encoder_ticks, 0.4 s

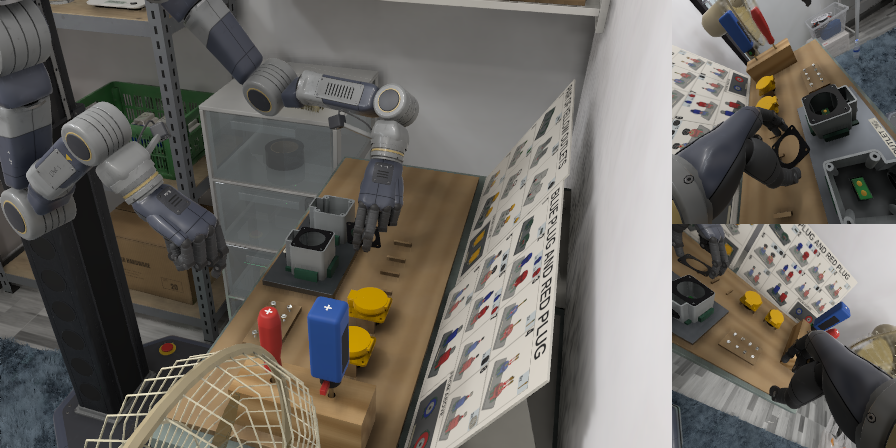R joints 12 -5 6 132 11 -91 -14, 370 -254 174, 0 0 -100, 100 -1 0, 26, tips 15 18 124, 15 75 125, 6 43 74, -10 41 66, -21 39 60. L joints 5 45 -28 50 56 -82 -64, 546 27 87, -13 -3 -99, -17 99 -1, 62, tips 15 -9 124, 24 -86 125, 6 -86 125, -10 -40 65, -21 -39 58. Torso joints 657. Base. Camera 806 -897 743, -27 79 -55, 95 31 -1
2184,1992,2119,3547,2172,1013,1892,26,15,18,124,15,75,125,6,43,74,-10,41,66,-21,39,60,2106,2566,1731,2621,2690,1117,1323,62,15,-9,124,24,-86,125,6,-86,125,-10,-40,65,-21,-39,58,657,0,0,2048

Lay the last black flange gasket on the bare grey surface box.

2184,1992,2119,3548,2172,1013,1892,26,15,18,124,15,75,125,6,43,74,-10,41,66,-21,39,60,2176,2552,1702,2796,2710,993,1325,59,16,-10,124,24,-85,125,6,-86,125,-10,-40,65,-21,-39,58,657,0,0,2048
